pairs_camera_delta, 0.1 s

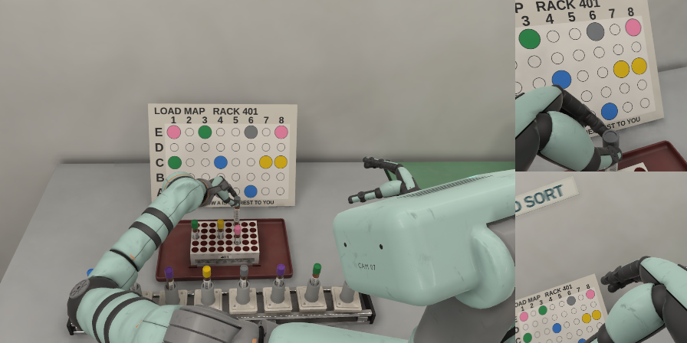R 189 15 784, -84 -2 55, 42 -67 62, 81, tips 13 -10 103, 18 89 104, 3 90 105. L -56 73 1096, 62 54 56, 14 63 -76, 4, tips 12 -27 104, 13 -52 105, 5 -37 54. Camera 883, 5 -78 -62

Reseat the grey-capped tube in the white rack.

R: position x=+0 y=+0 z=+0 | L: position x=-1 y=+4 z=+4 grip=-4 thumb thumb_x=+0 thumb_y=-7 thumb_z=-2 index index_x=+1 index_y=+7 index_z=-2 middle middle_x=+0 middle_y=+0 middle_z=+0
